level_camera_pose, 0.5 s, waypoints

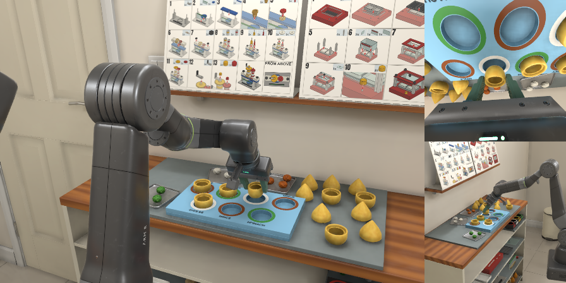R 102 491 942, 22 85 48, -91 0 42, 44. Base. Camera 1385, -1 35 94, 100 4 0
R525623485522585548409500542044 B500500500

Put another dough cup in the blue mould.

R525627485522585548409499542043
